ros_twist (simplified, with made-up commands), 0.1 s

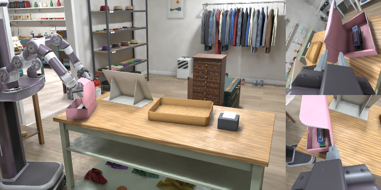R 535 -164 980, 12 70 -70, 98 0 18, 2. L 484 177 994, 53 -74 -42, -59 4 -81, 36. Base. Camera 1098 -1895 1514, -8 95 -30, 100 7 -2

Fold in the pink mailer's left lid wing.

right_twist: {linear: {x: 0.000, y: 0.000, z: 0.000}, angular: {x: 0.00, y: 0.00, z: 0.00}}
right_gripper: {position: 0.000}
left_twist: {linear: {x: 0.058, y: 0.068, z: 0.028}, angular: {x: 0.04, y: 1.14, z: 0.12}}
left_gripper: {position: 0.036}
cmd_vel: {linear: {x: 0.000, y: 0.000}, angular: {z: 0.00}}
